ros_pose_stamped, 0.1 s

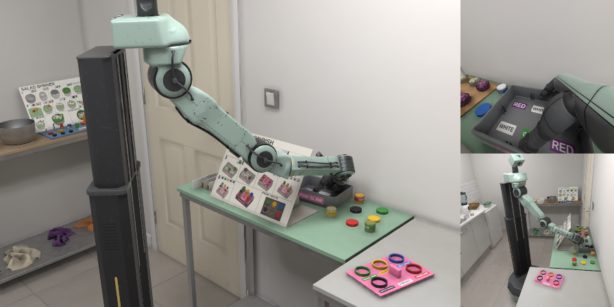R 607 412 43, -49 39 -78, 63 78 -1, 69, tips 21 -6 149, 19 112 151, 8 52 90, -13 49 80. Base. Camera 312 -1555 891, -3 94 -33, 100 2 -4
pose: {position: {x: 0.6073, y: 0.4120, z: 0.0433}, orientation: {x: -0.313, y: -0.889, z: -0.107, w: 0.316}}
gripper: {position: 0.0690}
thumb: {thumb_x: 0.0207, thumb_y: -0.0058, thumb_z: 0.1488}
index: {index_x: 0.0195, index_y: 0.1125, index_z: 0.1509}
middle: {middle_x: 0.0081, middle_y: 0.0523, middle_z: 0.0898}
ring: {ring_x: -0.0134, ring_y: 0.0486, ring_z: 0.0800}
base: {forward: 0.0000, left: 0.0000, turn_left: 0.000}

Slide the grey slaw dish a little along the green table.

pose: {position: {x: 0.6076, y: 0.4123, z: 0.0576}, orientation: {x: -0.312, y: -0.890, z: -0.109, w: 0.315}}
gripper: {position: 0.0955}
thumb: {thumb_x: 0.0216, thumb_y: -0.0238, thumb_z: 0.1429}
index: {index_x: 0.0201, index_y: 0.1284, index_z: 0.1462}
middle: {middle_x: 0.0080, middle_y: 0.0523, middle_z: 0.0899}
ring: {ring_x: -0.0133, ring_y: 0.0486, ring_z: 0.0793}
